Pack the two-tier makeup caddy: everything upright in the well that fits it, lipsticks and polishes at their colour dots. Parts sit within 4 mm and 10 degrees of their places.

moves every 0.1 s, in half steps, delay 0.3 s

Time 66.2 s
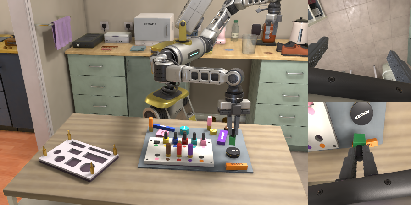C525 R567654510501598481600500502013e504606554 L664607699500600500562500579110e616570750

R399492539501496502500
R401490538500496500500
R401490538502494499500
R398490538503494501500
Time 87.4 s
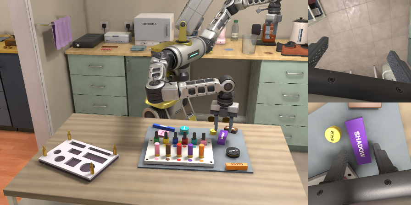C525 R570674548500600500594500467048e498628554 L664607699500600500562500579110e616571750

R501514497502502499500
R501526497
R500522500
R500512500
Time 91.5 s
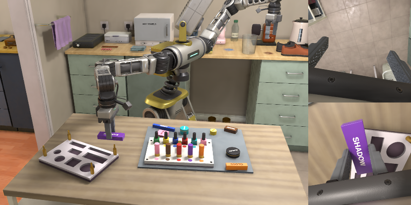C525 R450658516501600500478500402033e441614586 L664607699500600500562500579110e616570750

R484568494498522501500
R496550497500514500500
R502528499500506500500
R502512499
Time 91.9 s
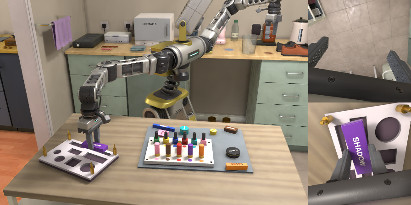C525 R436669512500600500456500410033e443615584 L664607699500600500562500579110e616570750

hold
hold
R500498500
hold
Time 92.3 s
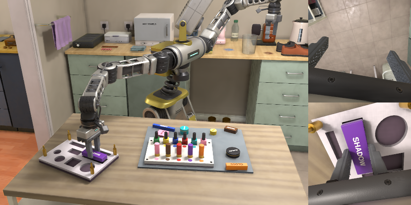C525 R435676512500600500450500413033e444616583 L664607699500600500562500579110e616570750

hold
R500502500500502500500
R501506502
R501508502
R500508500
R500508500
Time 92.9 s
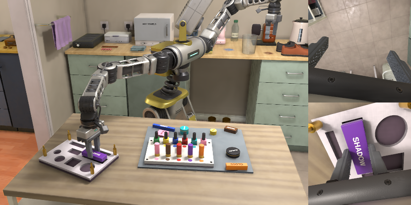C525 R435676512500600500450500414033e444616583 L664607699500600500562500579110e616570750

R500508500
R500508500
R500508500
hold
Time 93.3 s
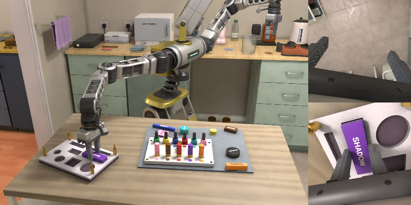C525 R435678512500600500449500414033e444616583 L664607699500600500562500579110e616570750

hold
R500500500500500500510
R500500500500500500508
R500498500
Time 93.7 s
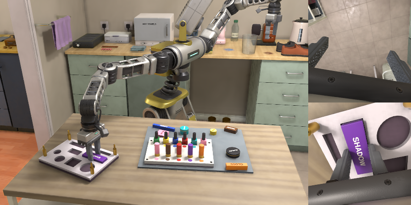C525 R435679512500600500449500414033e444616583 L664607699500600500562500579110e616570750

R500482500
R503464501
R519440507e493496508
R540426514
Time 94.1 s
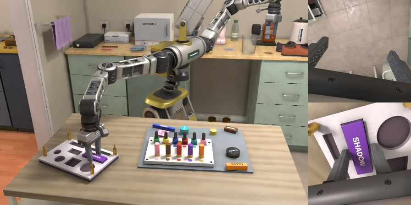C525 R435679512500600500449500414041e444616583 L664607699500600500562500579110e616570750

R567436524500502500503
R588458531
R599480535
R604494537e494502510
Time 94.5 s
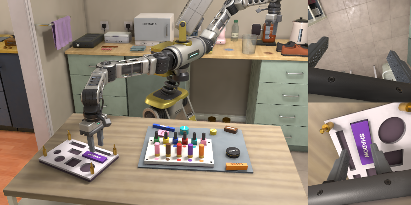C525 R440667513500600500450500414041e442615586 L664607699500600500562500579110e616571750

R607500538e497506504
R607502538502502499500e504502494
R607502538e507504488
R608502535e514504478
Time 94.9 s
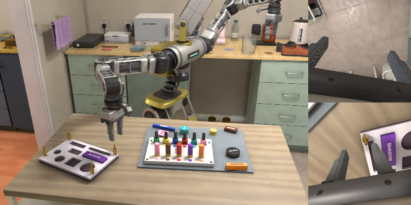C525 R460661521499600499449499414044e440613590 L664607699500600500562500579110e616571750

R606500536e518508472
R606502536
R606500536499502498500
R604500537
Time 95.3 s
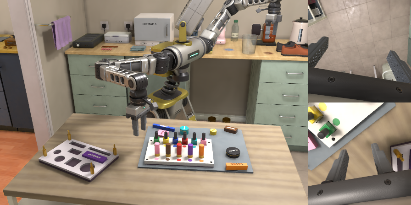C525 R484661529499600500448499415044e441614587 L664607699500600500562500579110e616571750

R604500537
R604502537
R604502537502502499500
R603500535
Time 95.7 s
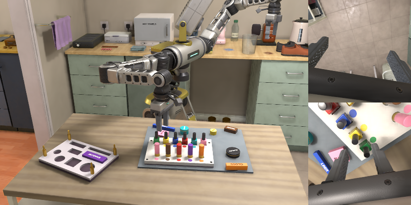C525 R507661537500600499447499415044e448616578 L664607699500600500562500579110e616571750

R603500535
R604500537
R604500537e592512456
R603500535500502500500e600508463
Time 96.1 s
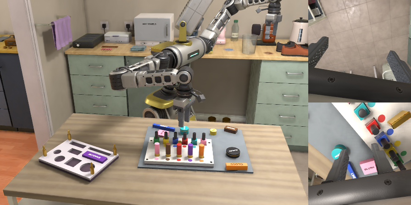C525 R530662545500600500447500415044e462619566 L664607699500600500562500579110e616571750

R603500535e603506471
R604504537
R601512536
R596524534
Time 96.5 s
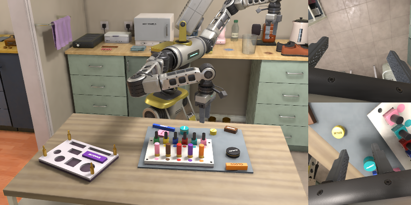C525 R553662553500600500446500416044e483622556 L664607699500600500562500579110e616570750

R577546527
R552560517499502498500
R526554508
R508538503
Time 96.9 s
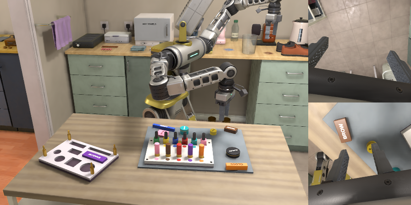C525 R575664561499600500446500416044e505624553 L664607699500600500562500579110e616571750

R503520501
hold
hold
hold
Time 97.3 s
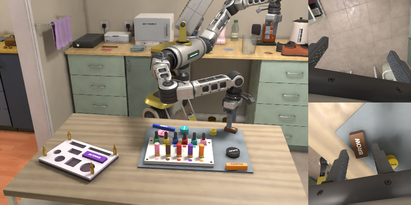C525 R582675564500600500445500417044e512629554 L664607699500600500562500579110e616571750

R497512499
R497524499
R500524500
R500514500
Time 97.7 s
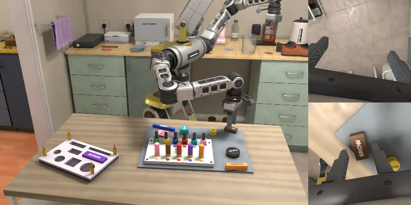C525 R583676564500600500445500417044e512629554 L664607699500600500562500579110e616571750

hold
hold
R500500500501500502480
hold
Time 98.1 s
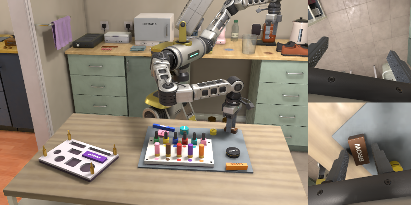C525 R582681564500600500445500417044e511631554 L664607699500600500562500579110e616571750

hold
hold
R500498500499500498496
R500484500
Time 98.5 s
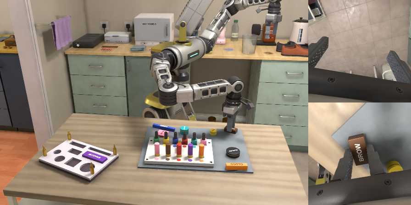C525 R582681564499600500445500417027e511631554 L664607699500600500562500579110e616571750

R495464498
R478442495
R455430490501498502500
R430438483
R408460480
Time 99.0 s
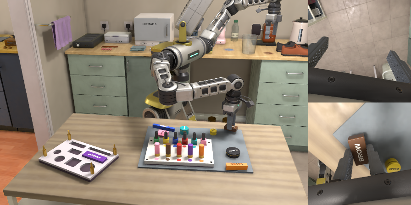C525 R582677564500600500445500417027e511630554 L664607699500600500562500579110e616571750

R398478478
R395490475
R393494476
R393494476500498500500
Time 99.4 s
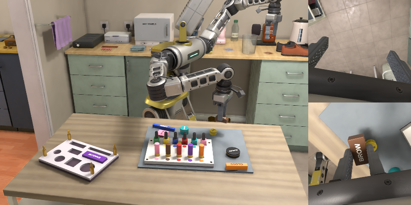C525 R567664560500600500446500416027e497624554 L664607699500600500562500579110e616571750

R395494475
R396494477
R395494475
R395494475
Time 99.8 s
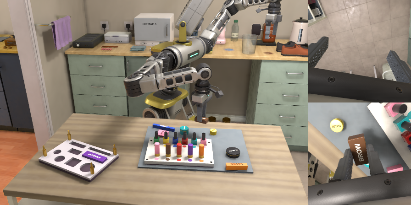C525 R544662555500600500446500416027e473621559 L664607699500600500562500579110e616571750

R393494476501498502500
R395496475e437484568
R395494475e444490569
R395494475500500500500e455494564
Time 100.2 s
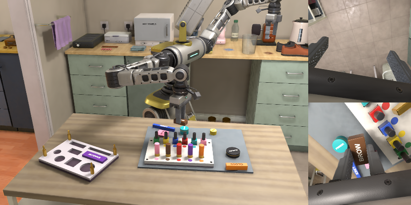C525 R521661549500600500446500416027e453617573 L664607699500600500562500579110e616571750

R393494476e462496560
R395494475e470492554
R395494475500498500500e475496550
R395494475e481500540
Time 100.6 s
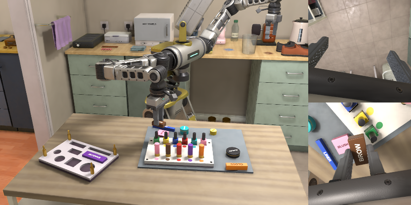C525 R497660544500600500447500415027e441614588 L664607699500600500562500579110e616571750

R393494476e488496530
R395494475499498503500e491498522
R395494475
R395496475
